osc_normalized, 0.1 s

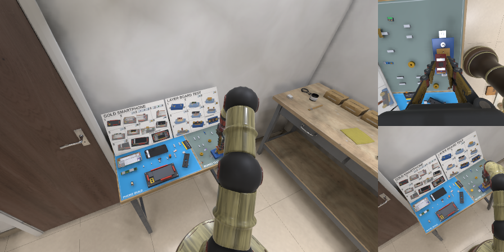R 465 -523 78, 1 -1 -100, -95 31 -1, 29. Camera 39 130 992, 54 -47 -70, -65 -76 0

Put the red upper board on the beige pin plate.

[-0.009, -0.005, -0.034, 0.000, 0.000, 0.000, 0.61]
